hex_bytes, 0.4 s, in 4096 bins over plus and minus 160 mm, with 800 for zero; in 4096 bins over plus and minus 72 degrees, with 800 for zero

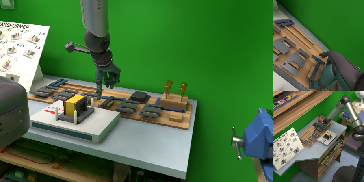R -102 295 780, 0 100 1, 19 -1 98, 96, tips 15 -4 124, 22 113 121, 4 113 124, -10 40 66, -21 39 59. Base. Camera 361, 2 34 94, 100 -6 0

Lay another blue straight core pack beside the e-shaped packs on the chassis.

8037EF8CD8027FF80E0008008008008018127F8800800800800800800800800800800800800
